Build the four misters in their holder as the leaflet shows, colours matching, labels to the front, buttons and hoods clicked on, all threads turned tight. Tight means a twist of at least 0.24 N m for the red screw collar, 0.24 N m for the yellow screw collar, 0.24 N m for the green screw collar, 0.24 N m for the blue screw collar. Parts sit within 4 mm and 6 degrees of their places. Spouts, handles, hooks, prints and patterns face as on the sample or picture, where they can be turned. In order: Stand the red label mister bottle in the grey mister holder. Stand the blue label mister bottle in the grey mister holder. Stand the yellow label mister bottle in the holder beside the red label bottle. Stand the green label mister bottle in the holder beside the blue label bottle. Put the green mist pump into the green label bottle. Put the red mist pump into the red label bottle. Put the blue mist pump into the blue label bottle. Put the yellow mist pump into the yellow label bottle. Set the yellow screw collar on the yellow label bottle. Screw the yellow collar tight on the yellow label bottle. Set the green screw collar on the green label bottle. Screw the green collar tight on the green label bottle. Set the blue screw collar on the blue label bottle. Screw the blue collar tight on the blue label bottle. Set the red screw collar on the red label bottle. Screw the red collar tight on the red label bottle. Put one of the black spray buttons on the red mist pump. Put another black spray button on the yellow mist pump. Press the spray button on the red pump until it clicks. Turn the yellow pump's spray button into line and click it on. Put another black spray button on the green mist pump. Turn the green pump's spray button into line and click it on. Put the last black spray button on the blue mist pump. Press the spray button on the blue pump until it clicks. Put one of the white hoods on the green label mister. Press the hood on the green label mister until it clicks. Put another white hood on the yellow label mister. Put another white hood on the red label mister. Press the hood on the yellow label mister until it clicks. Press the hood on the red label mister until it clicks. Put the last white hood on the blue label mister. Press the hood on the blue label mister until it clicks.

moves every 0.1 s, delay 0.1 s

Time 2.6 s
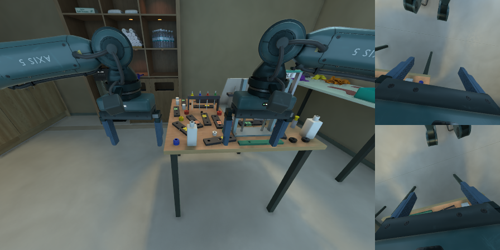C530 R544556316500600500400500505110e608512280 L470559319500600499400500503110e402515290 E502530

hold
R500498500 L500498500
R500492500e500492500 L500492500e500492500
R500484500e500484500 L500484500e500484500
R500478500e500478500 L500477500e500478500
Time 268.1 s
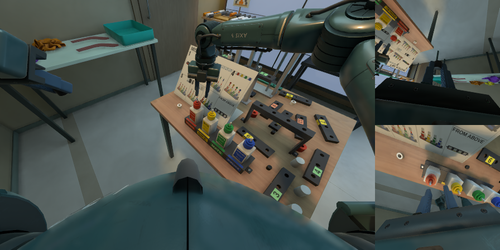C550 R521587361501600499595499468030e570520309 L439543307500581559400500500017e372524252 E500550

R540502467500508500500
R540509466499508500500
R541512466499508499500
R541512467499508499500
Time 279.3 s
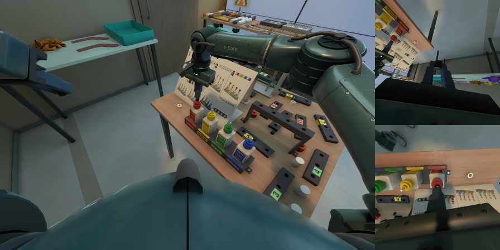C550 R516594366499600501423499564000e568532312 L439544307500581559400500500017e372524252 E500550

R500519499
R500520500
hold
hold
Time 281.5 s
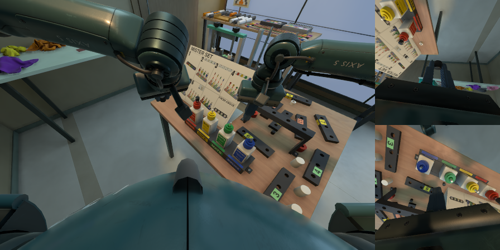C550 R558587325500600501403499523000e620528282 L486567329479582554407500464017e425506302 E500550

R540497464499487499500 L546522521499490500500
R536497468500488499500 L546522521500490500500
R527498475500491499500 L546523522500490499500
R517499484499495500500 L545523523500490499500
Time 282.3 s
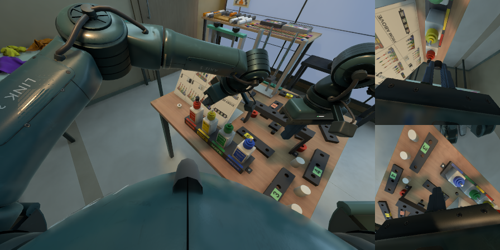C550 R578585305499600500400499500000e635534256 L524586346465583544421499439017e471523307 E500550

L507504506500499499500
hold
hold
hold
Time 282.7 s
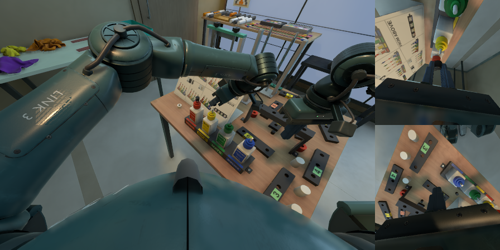C550 R578585305499600500400499500000e635534256 L529588349465583543423500436017e477527305 E500550

L499505500
L499510499500499501500
L499514499
L500514499499499501500
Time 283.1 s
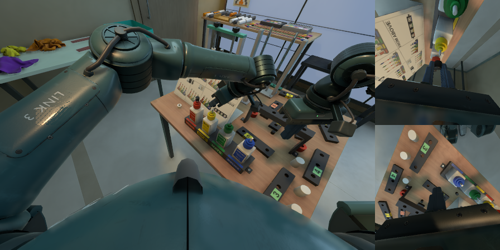C550 R578585305499600500400499500000e635534256 L528590349464583543423500436017e478528305 E500550

L499512500
L500510500
L500507500
L500506501
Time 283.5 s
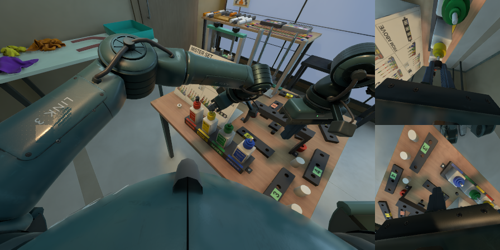C550 R578585305499600500400499500000e635534256 L528595348463583542424499435017e479531305 E500550

hold
hold
hold
L500501500500500500513
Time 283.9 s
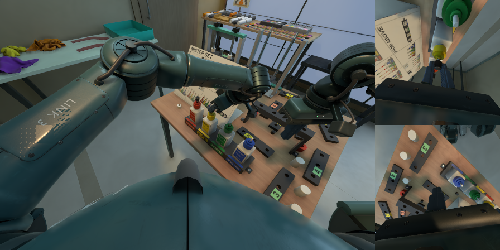C550 R578585305499600500400499500000e635534256 L528597349463583542424499435017e479532305 E500550

hold
hold
hold
L500500500499500500500
L500501499496500497500
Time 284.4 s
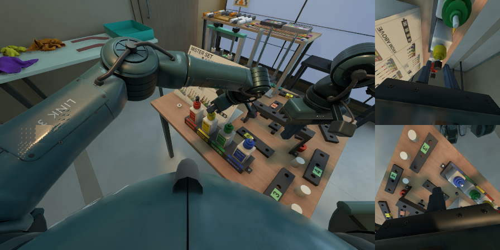C550 R578585305499600500400499500000e635534256 L528597349463583542424499435030e479532305 E500550

L501501499492500493500
L501501499489500490500
L501501499487500489500
L501502499486500487500
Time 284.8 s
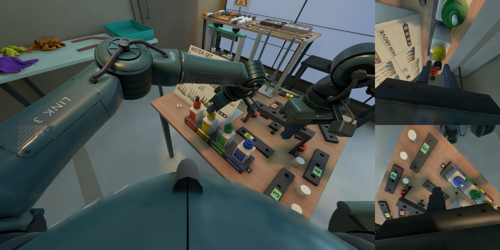C550 R578585305499600500400499500000e635534256 L528597348470589534424499435030e475532307 E500550

L502502498486500487500
L502501498486500487500
L502500498487500488500
L501500499488500489500
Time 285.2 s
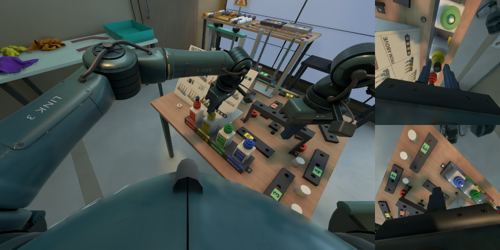C550 R578585305499600500400499500000e635534256 L529598347487598514423499436030e468535309 E500550

L501501498490497491500
L501500499494480495500
L500500499498462498500
L501500500500452500500
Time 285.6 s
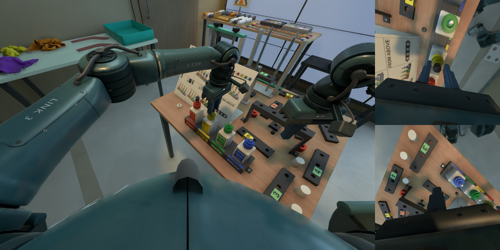C550 R578585305499600500400499500000e635534256 L530598347499600500431500428030e464538310 E500550

L500500500500450500500
L500500500500450500500
L499500500501451500500
L500500500501451500500
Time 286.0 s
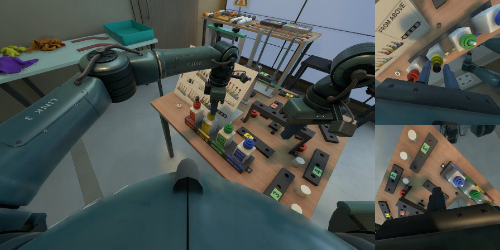C550 R578585305499600500400499500000e635534256 L530598347500600500495500400030e465538310 E500550

L500500500500450500500
L500500500500450500500
L500500500500451500500
L500500500500451500500
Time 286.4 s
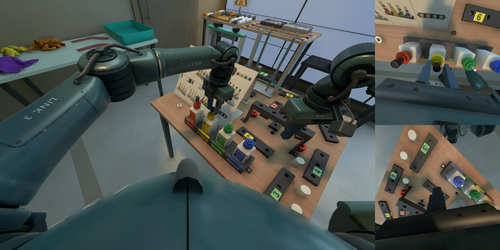C550 R578585305499600500400499500000e635534256 L530598347499600500562501421030e464537310 E500550

L500500500500450500500
L500500500500450500500
L500500500500450500500
L500500500501450500500
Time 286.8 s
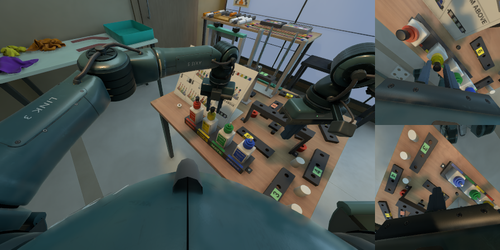C550 R578585305499600500400499500000e635534256 L530598347499600500598501481030e465537310 E500550

L500500500501454500500
L500500500500470500500
hold
hold
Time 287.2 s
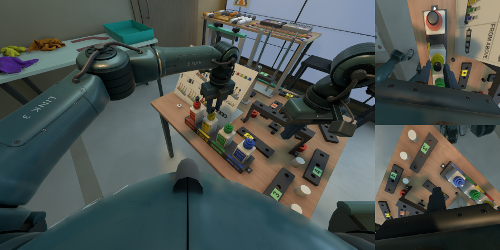C550 R578585305499600500400499500000e635534256 L529598347499600500591501540030e465536310 E500550

hold
hold
L500500500500483500500
L500500501500466500500
L500500501500458499500
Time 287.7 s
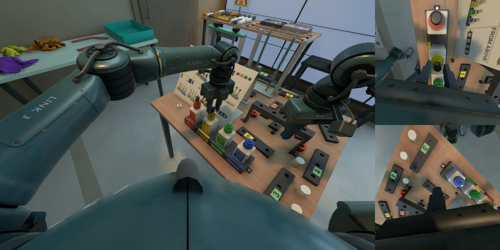C550 R578585305499600500400499500000e635534256 L530598347499600500587501549030e465536310 E500550

L500500500501460500480
L500500500500474500500
L500500500500490500500
hold
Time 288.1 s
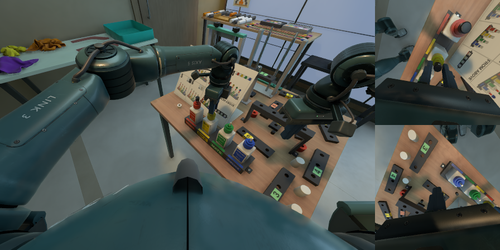C550 R578585305499600500400499500000e635534256 L530598347499600500551500586020e465535310 E500550

hold
hold
L500500500500504500492
L500500500500521500500
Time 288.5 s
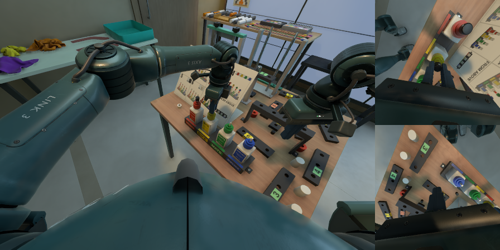C550 R578585305499600500400499500000e635534256 L530598347499600500550500586017e465535310 E500550

L500500500500540500500
L500500500500551500500
L500500500500552500500
L500500500500552500500
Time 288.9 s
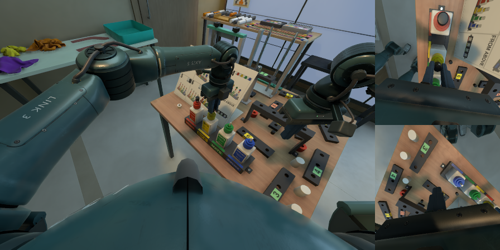C550 R578585305499600500400499500000e635534256 L530598347500600500589500545017e465536310 E500550

L500500500500551500500
L500500500500552500500
L500500501500553500500
L500500501500553500500
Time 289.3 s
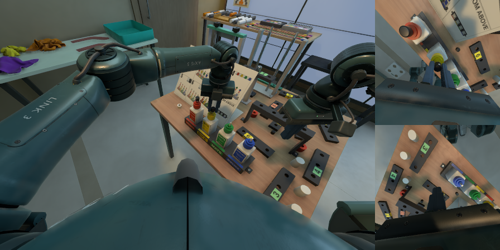C550 R578585305499600500400499500000e635534256 L530598347500600500596500473017e464537310 E500550

L500500500500553500500
L500500500501553500500
L500500500501552499500
L500500500501552499500
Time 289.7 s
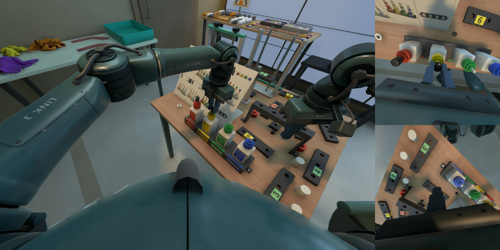C550 R578585305499600500400499500000e635534256 L530598347500600501550500414017e464537310 E500550

L500501500501552500500
L501500500501552501500
L501500500501553501500
L500500500500552500500
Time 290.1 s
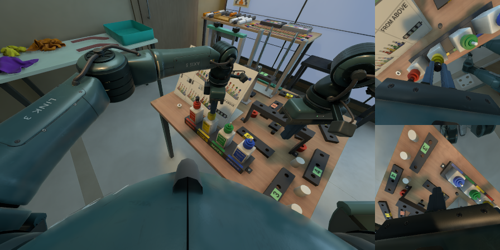C550 R578585305499600500400499500000e635534256 L530598347501600501478501403017e463538311 E500550

L500500500500552500500
L500500500501552501500
L500500500501552501500
L500500500501553501500
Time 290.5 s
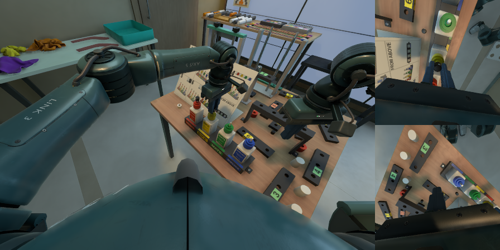C550 R578585305499600500400499500000e635534256 L530598347501600501417501444017e463538311 E500550

L500500500500553501500
L500500500500552500500
L500500499499552500500
L499500500499552500500
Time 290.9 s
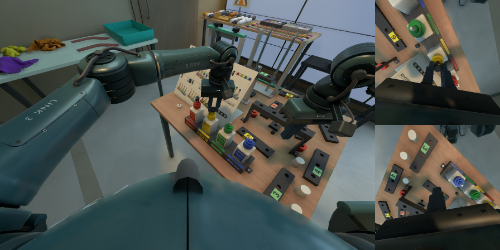C550 R578585305499600500400499500000e635534256 L530598347501600500401501516017e463539311 E500550

L500500500500549501500
L500501500500531500500
L500500500500513500513
L500500500500502500500
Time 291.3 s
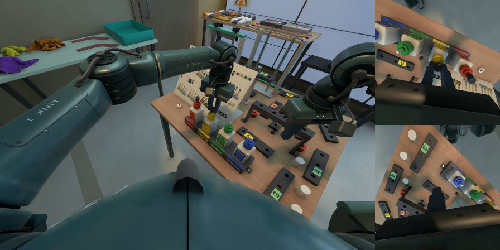C550 R578585305499600500400499500000e635534256 L530598347501600499425501567017e464539311 E500550

hold
hold
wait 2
L500494500
L500489500501500501500
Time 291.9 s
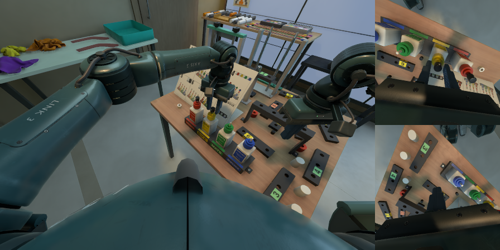C550 R578585305499600500400499500000e635534256 L530598347501600499426501567030e464539310 E500550

L499485500
L500486499
L500492499
hold
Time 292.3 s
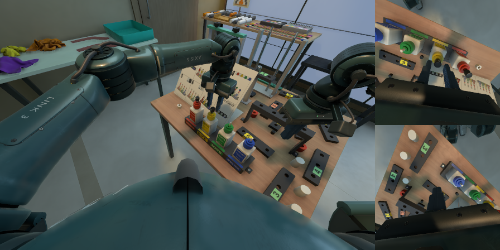C550 R578585305499600500400499500000e635534256 L529593347500600500426500567030e464536310 E500550

hold
L500500500500500500470
hold
hold
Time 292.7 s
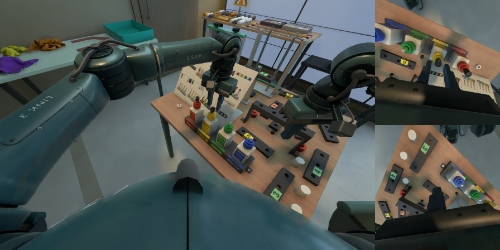C550 R578585305499600500400499500000e635534256 L530592347500600500426500567029e464536310 E500550

hold
hold
hold
hold
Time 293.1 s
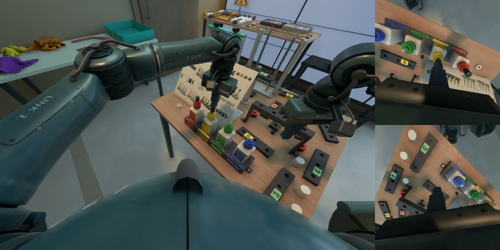C550 R578585305499600500400499500000e635534256 L530592346500600500426500567000e464536310 E500550

L500502501
L500505501
L500507501
L500506500
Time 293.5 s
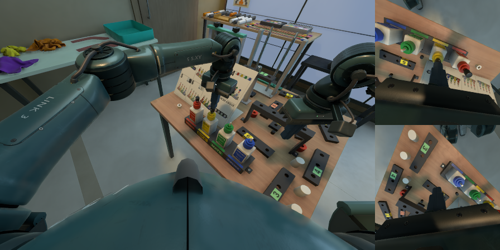C550 R578585305499600500400499500000e635534256 L530593347500600500426500567000e464536310 E500550

L500504500
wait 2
L500508500
L500512500
L500516500
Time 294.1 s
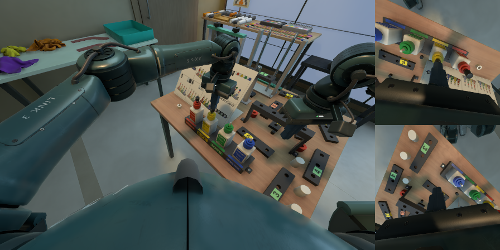C550 R578585305499600500400499500000e635534256 L530594347500600500426500567000e464537311 E500550

L500520500499500500500
L500520500
hold
hold
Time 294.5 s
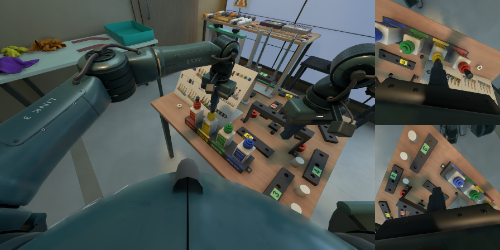C550 R578585306499600501400499500000e635534257 L530595348501600501426500567000e464538311 E500550

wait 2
L499505499
R500501503500500500530 L499492499
R498504505500502500500 L499485499
R495506508500505500500 L497481498
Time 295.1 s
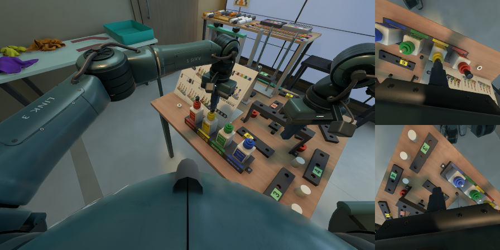C550 R578586305499600500400499500000e635534256 L529594347500600500426500567000e464537310 E500550

R490514516500510500500e493493519 L488483495500498500500
R487521524500514500500e489494527 L478486492500495500500
R484525528500516500500 L465490487500492500500
R482526529500517500500 L455496482500490500500
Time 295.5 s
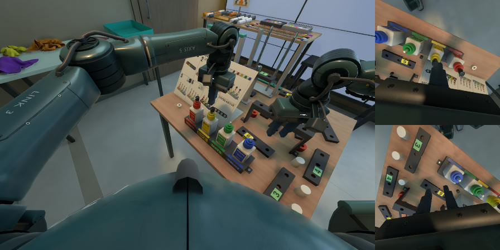C550 R575591312500600500401500513030e632532263 L525586345500600500424500564000e457533311 E500550

R482526530500518500500 L450500479500490500500e442494499
R483526530500518501500 L449501479499490500500
R484526529500518501500 L449500479499490500500
R484526529500518500500 L449501480500489500500
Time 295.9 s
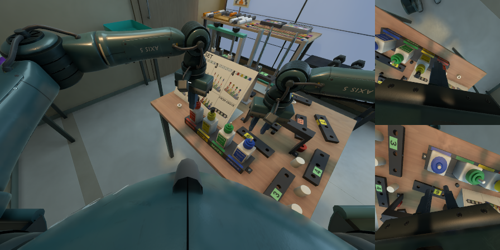C550 R568602324500600500407500537030e625533277 L505586337500600500415500553000e435531311 E500550

R483525530501518500500 L449500480500489501500
R482525530501518500500 L449501480499489501500
R483526529500517501500 L450501479499490500500
R483527527500516501500 L450501479499490500500
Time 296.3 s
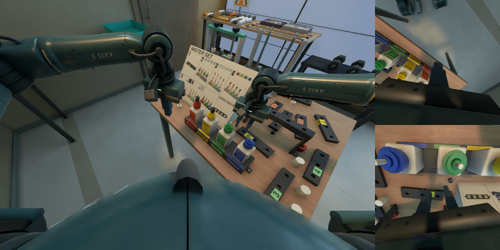C550 R561613337500600500420500560030e615538289 L484586328500600500408500539000e413531305 E500550

R487530522501514500500 L449500480500490501500
R491531517501510500500 L449500480500489501500
R495525509500505500500 L450500480499489500500e460501461
R498516503500502500500 L450501479499490500500e463500457
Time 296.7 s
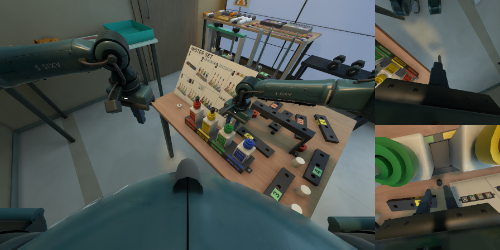C550 R555625346500600500434500575030e606544297 L463586319500600501403500525000e393532291 E500550

R500508501 L450500479500490500500
L451500480500490501500
R500500500 L453500481499490501500
L458501483499491500500
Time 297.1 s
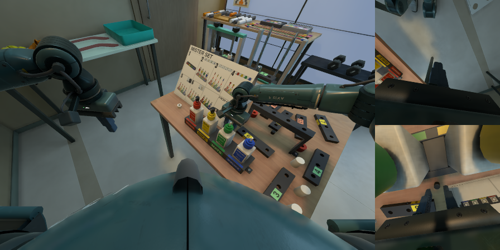C550 R555629347500600500435500576030e604547298 L442585311500600500400500510000e378534272 E500550

L470501487500494500500
L481500493500497501500
L491500498
L497500500
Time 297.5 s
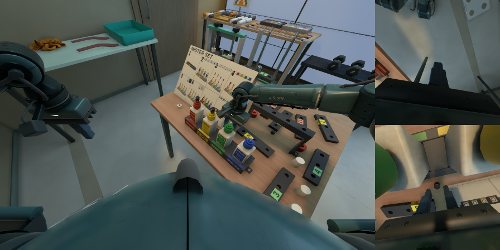C550 R555629347500600500435500576030e604547298 L429585305500600500400500501000e372536257 E500550

hold
hold
R500504499
R500509499
R500516499
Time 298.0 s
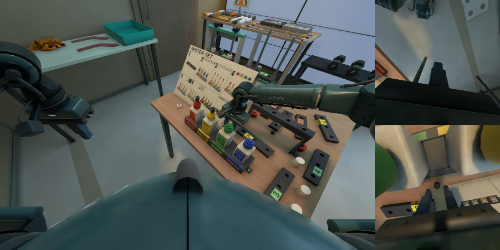C550 R555630347500600500435500576030e604547298 L428585305500600500400500500000e371536256 E500550

R500520500500501500500
R500520501
R500517500
R500512500
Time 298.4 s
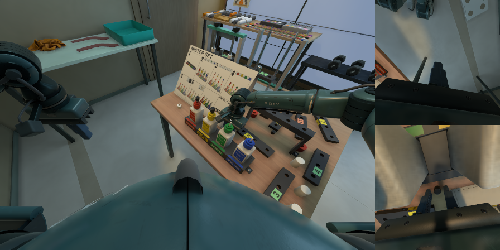C550 R555637347500600500436500577030e603551299 L428585305500600500400500500000e371536257 E500550

R500509500
hold
R500505500500500500470
hold
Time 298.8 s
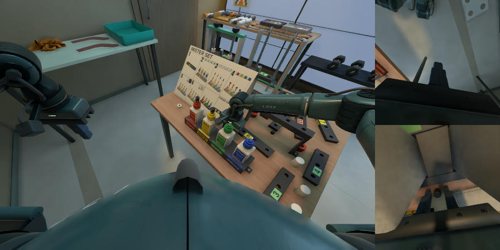C550 R555640347500600500436500577030e602552299 L428585305500600500400500500000e371536257 E500550

R500505501501500501500
hold
hold
hold
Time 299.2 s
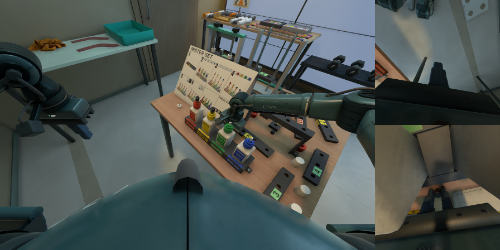C550 R555640347500600500436501577017e602552299 L428585305500600500400500500000e371536257 E500550

R499499502
R499491502
R500477501
R500466499
R500459500e507476498
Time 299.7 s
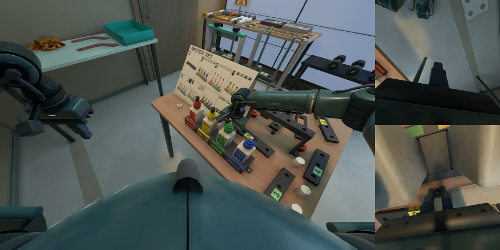C550 R555634347500600501436499577017e603550298 L428585305500600500400500500000e371536257 E500550

R500455500
R501450500
R500448498499498500500
R497447495500491500500
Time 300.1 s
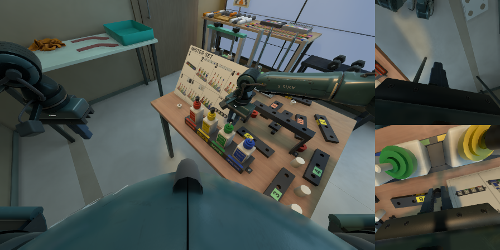C550 R555614347499600501436499577017e607540297 L428586305500600500400500500000e371536257 E500550

R496450490500482500500
R493460484500470499500
R490470480500461499500
R488481477500456499500e503490496
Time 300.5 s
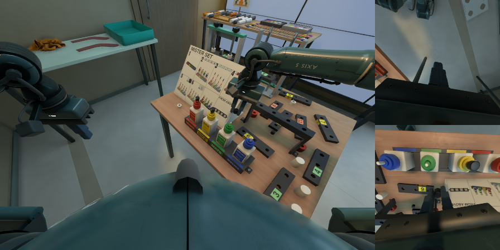C550 R552595342500600501415499552017e609532294 L428586305500600500400500500000e371536257 E500550

R488489477500455500500e502493497
R489493478500456500500
R490493480500460500500
R493495484500469499500
